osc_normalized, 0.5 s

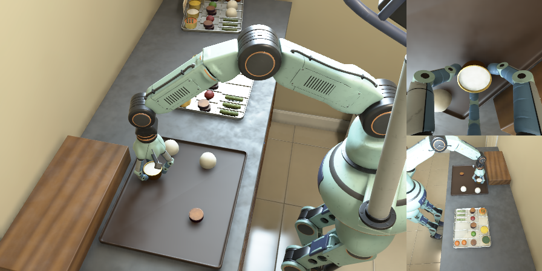R 555 250 32, -1 -1 -100, 95 30 -1, 52, tips 0 -34 146, 30 17 147, -30 17 147. Base. Camera 55 933 1067, 29 -62 -73, -91 -42 -1

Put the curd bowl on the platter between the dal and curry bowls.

[0.010, -0.051, 0.183, 0.000, 0.000, 0.000, 0.49, 0.000, 0.014, -0.004, -0.013, -0.010, -0.006, 0.020, -0.008, -0.003, 0.000, 0.000, 0.000]
